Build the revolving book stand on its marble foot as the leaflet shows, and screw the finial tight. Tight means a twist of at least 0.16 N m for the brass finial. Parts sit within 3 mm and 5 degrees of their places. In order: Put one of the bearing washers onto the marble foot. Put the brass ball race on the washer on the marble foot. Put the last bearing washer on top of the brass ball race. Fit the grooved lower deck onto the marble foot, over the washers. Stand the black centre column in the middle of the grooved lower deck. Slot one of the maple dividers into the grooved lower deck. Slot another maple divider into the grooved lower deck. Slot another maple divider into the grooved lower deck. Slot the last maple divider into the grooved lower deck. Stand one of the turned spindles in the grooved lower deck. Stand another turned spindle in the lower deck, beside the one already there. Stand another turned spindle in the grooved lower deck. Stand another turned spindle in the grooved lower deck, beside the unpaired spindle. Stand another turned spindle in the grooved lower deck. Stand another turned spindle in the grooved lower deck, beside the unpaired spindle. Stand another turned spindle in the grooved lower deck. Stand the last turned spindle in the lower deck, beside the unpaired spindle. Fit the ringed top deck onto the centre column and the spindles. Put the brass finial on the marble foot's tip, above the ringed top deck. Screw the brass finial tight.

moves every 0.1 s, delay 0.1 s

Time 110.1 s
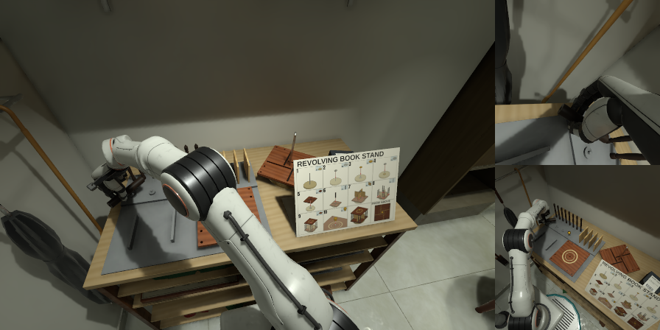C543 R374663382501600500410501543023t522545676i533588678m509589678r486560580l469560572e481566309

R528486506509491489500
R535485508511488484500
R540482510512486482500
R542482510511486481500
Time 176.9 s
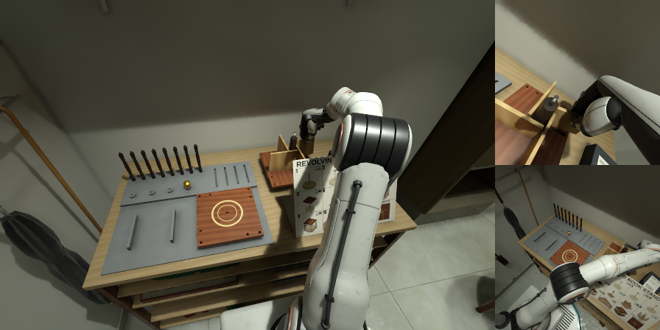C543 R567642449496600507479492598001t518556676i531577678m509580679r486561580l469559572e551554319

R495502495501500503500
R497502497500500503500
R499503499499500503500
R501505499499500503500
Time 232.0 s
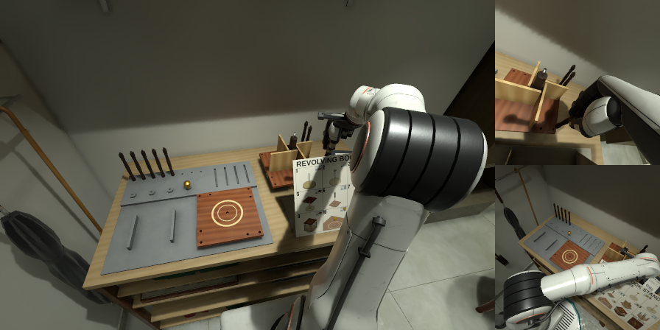C543 R583632419500600500515500599003t522554677i534577678m508579678r486561579l469559572e545540294

Rt500509497i498495498
R500499499
hold
hold
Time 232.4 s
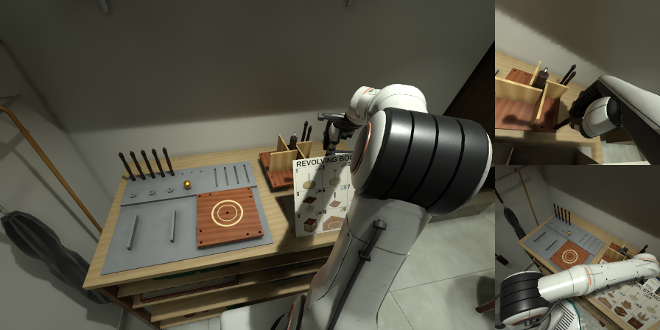C543 R583631418500600500515500599003t522554676i534577678m509579678r486561579l469559572e545539293

hold
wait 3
R499505501
R499511502
R499512501
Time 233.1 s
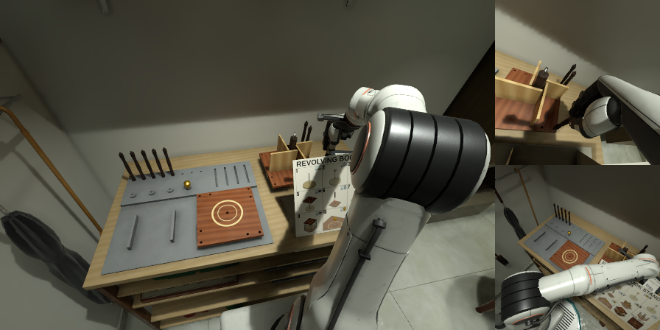C543 R583633419500600500515500599003t521554676i534577678m509579678r486561579l469559572e545539293

R500508500500500500500
R500506499
R499506498
R499505497
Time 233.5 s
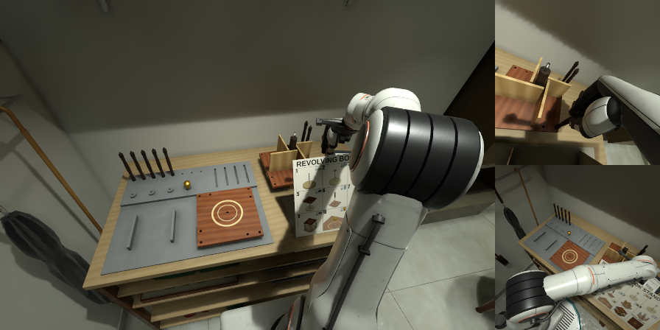C543 R583637419500600500515500599003t521554676i534577678m509579678r486561579l469559572e546540295

R499504497
R499502498
hold
hold
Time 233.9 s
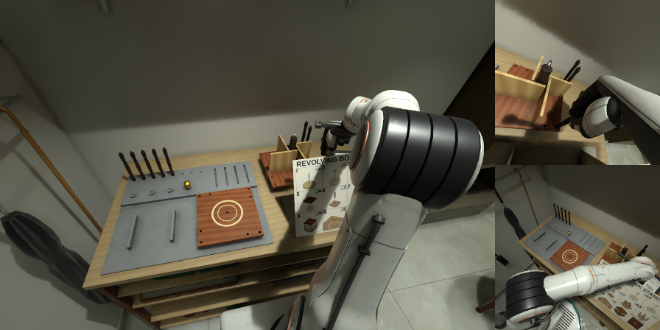C543 R583639418500600500515500599003t521554676i534577678m509579678r486561579l469559572e546540295

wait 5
Rt501504499i499497499m500497499
Rt500499500i500499500m500499500
Ri500501500m500501500
Rt500499500i500502500m500502500
Rt500499500i500503500m500503500
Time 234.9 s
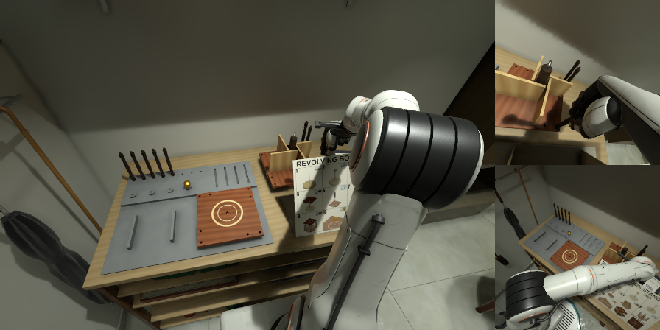C543 R583639418500600500515500599006t522552677i534578678m509579678r486561579l469559572e546540295

Rt500498500i500503500m500503500
Rt500494500i500508500m500507500r500500504l501498505
Rm500505500r500498505l500498505
Rt500497500r500497510l501497508
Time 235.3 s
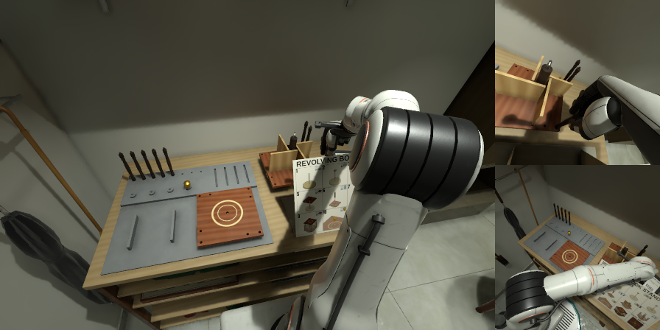C543 R583639418500600500515500599013t521549677i534583678m509584678r486560580l469559573e546540295

Rt500499500l500499505
Rr500500505l500500504
Rr500500503l501500502
Rr500500503l501500502
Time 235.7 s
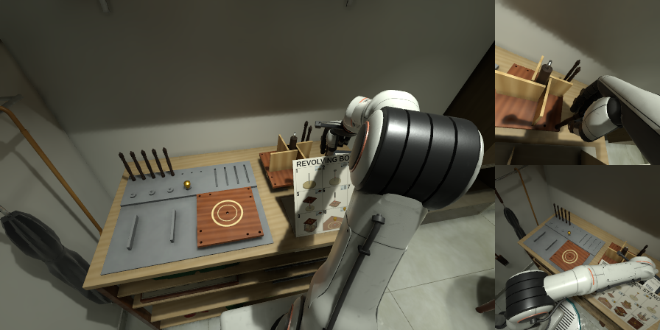C543 R583639418500600500515500599020t521546677i534587678m509587678r486558590l469556581e546540295

Rl501500502
Rl500500502
R500492499t500496500i500504500m500504500r500499501
R500479499l501499501
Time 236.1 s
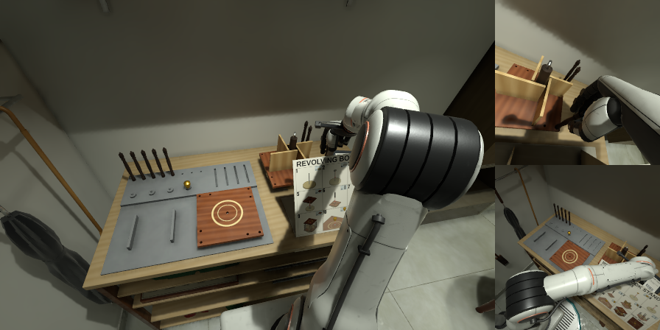C543 R583639418500600500515500599021t521546677i534588678m509587678r486558593l469556584e546540295

R500470499
R500470499
R497476499500499500500
R491483499500497500500
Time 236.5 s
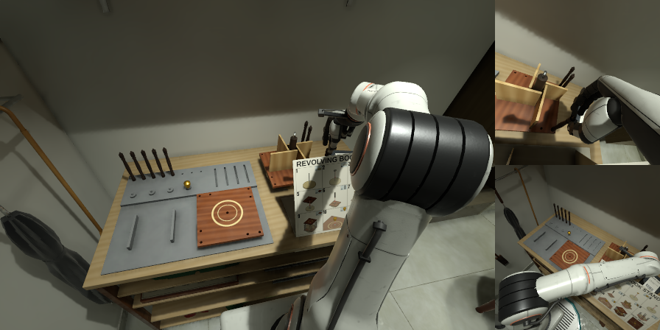C543 R583627418500600500515500599028t521542677i534591678m509591678r486557594l470555585e545539292

R478487500500496500500
R462489501500496500500
R451492502500496500500
R446495503500496500500
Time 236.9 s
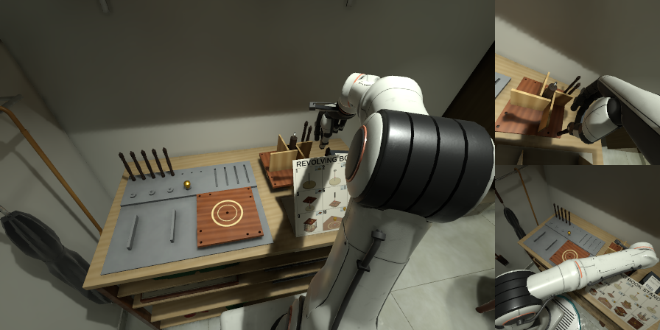C543 R570622419500600501509499600028t521542677i534591678m509591678r486557594l470555585e542538290

R446498503499496501500
R446499503500496501500
R444500503500496500500
R444502503500497500500
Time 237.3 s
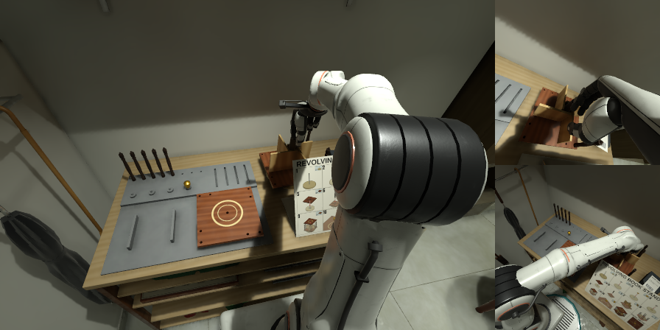C543 R547621420501600500503500600028t521542677i534591678m509591678r486557594l470555585e537537287

R445503504500497501500
R445504504500497501500
R446504504500497501500
R445504504501497501500
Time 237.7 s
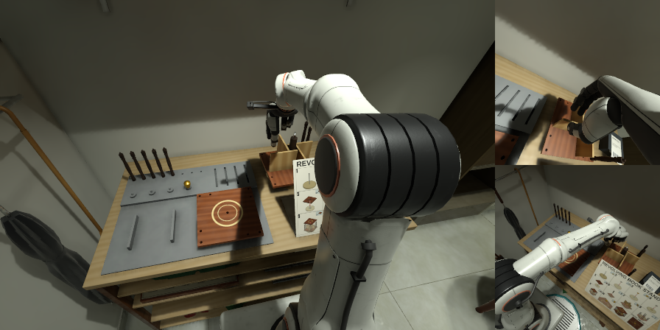C543 R523623422501600500499500600028t521542677i534591678m509591678r486557594l470555585e533537288

R446504504501497501500
R446504503500496501500
R445505503500496501500
R446505504501497501500
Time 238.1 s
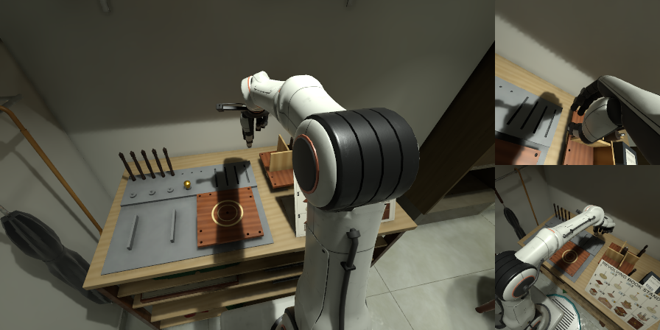C543 R499625424501600500494500600028t521542677i534591678m509591678r486557594l470555585e528538293

R446505504501497501500
R446504503500497501500
R447504503500497501500
R446505503501497501500
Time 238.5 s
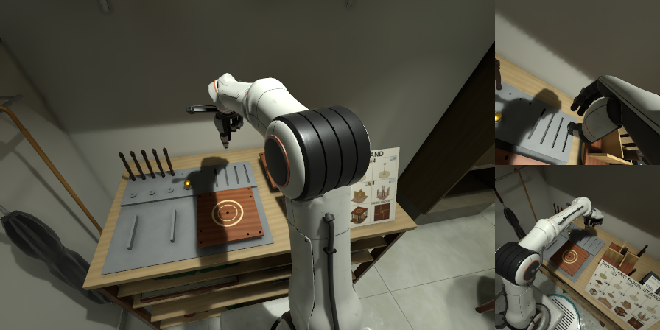C543 R475628426501600500490501600028t521542677i534591678m509591678r486557594l470555585e521542299

R447505502501497501500
R447504502501497501500
R447503503501497501500
R447504503500497501500
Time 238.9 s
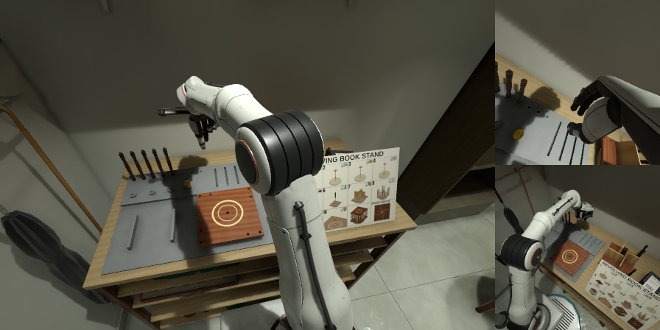C543 R451630427501600500486500599028t521542677i534591678m509591678r486557594l470555585e511547306

R446504502500497501500
R447503502501497502500
R448502502501497502500
R451502502501498501500
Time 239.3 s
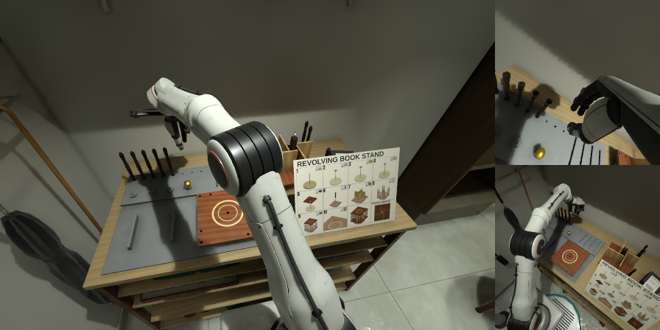C543 R427632429501600500482500598028t521542677i534591678m509591678r486557594l470555585e500556313

R459503501
R470502501501499501500
R483500500
R494498500
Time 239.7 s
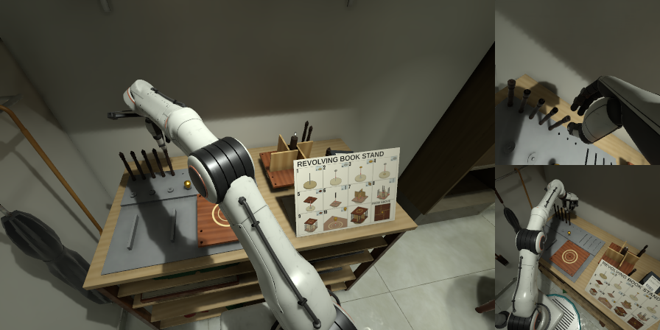C543 R411634429501600500480500598028t521542677i534591678m509591678r486557594l470555585e489568319

hold
hold
R502499499
hold
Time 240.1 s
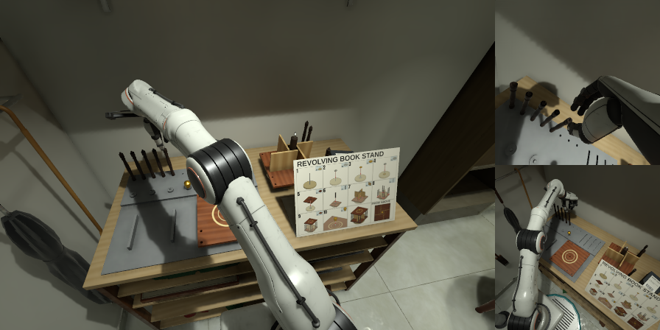C543 R410633430500600500480500598028t521542677i534591678m509591678r486557594l470555585e488569319

hold
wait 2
R503499499
hold
hold
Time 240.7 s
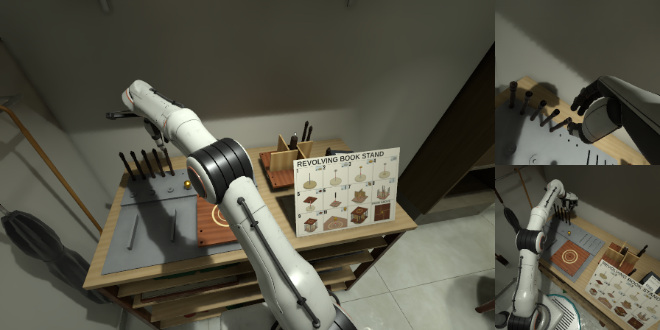C543 R410634430500600501480499598028t521542677i534591678m509591678r486557594l470555585e489568319

hold
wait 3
R501507499
R501516499
R501523499
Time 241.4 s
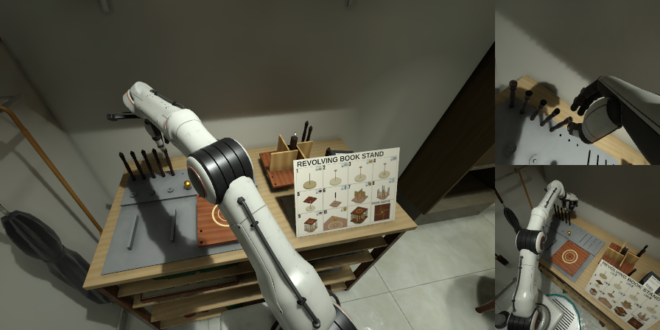C543 R410636430500600500480500598028t521542677i534591678m509591678r486557594l470555585e489568319

R501522499t500503500i500497500m500497500
R501521499t500506500i500495500m500495500
R501518499i500495500
R501510499t500505500i499494500m500495500
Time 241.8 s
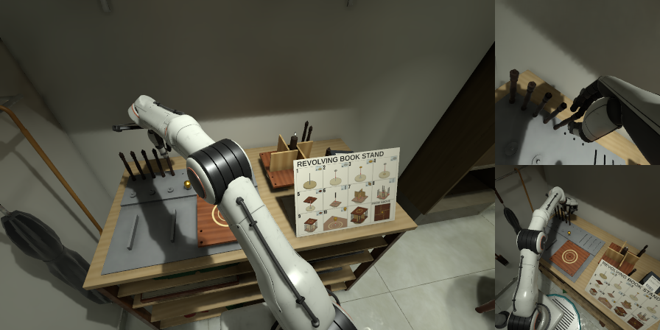C543 R410646430500600500480500598020t521546677i534588678m509587678r486557594l470555585e488569319

Rt500504500i499495500m500495500
Rt500504500i500494500m500495500
Rt500504500i500494500m500495500
Rt500504500i500494500m500495500
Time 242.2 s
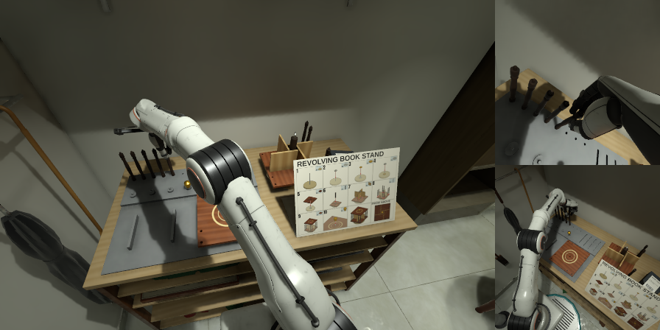C543 R410648430500600501480500598009t522551677i534581678m509581678r486557594l470555585e488570320

Rt500499500m500495500
Rt500503499i500498499m500499499
Rt501508497i499498498m500499498r500501497l500501498
R502498499t501513496i499497498m500498498r500500496l501500496
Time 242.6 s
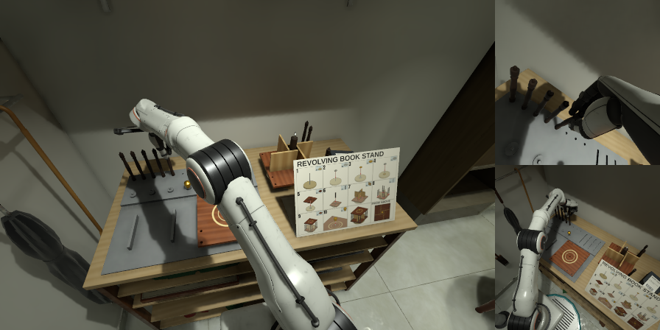C543 R410648430500600501480500598006t521551677i534578678m509579678r486557594l470555585e488570320

R502491499t501511497m500496498r500500496l501501496
R501483499t501509497i499495498r500500496l501501496
R501478499500501500500r500500496l501501496
R504479499r500501496l500501497
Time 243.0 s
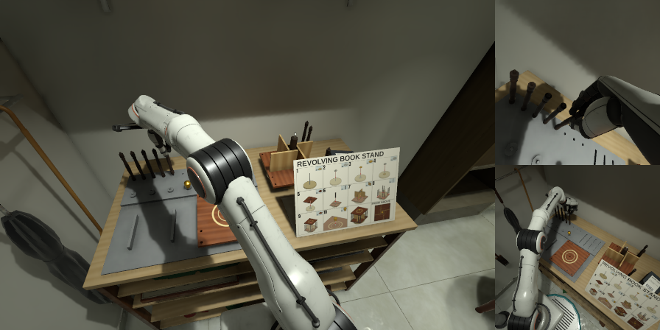C543 R410643429500600501480499598004t522554676i534578678m509579678r486557588l470557579e488569319

R514479499500501500500i499495499r500501496l500501497
R527478499500502500500t500508498r500501496l500501497
R539478498500502500500
R547479497499502500500r499501497l500501497
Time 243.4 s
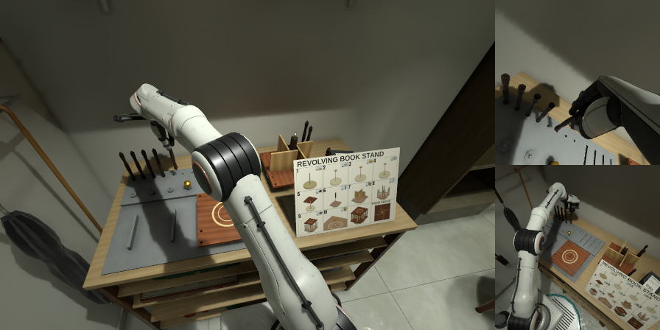C543 R418635429500600501483499598004t522553676i534578678m509579678r486558583l470558575e492564317

R552481497499502500500
R552482498r500502498
R552484498499501500500
R554483498499502499500
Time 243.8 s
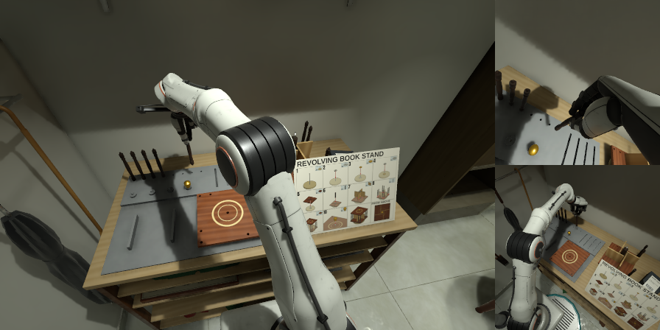C543 R439627429500600501484499599004t522553676i534578678m509579678r486559580l469559573e504552311

R554483497r499502499
R552483497500501499500
R553484497
R554484498499501499500
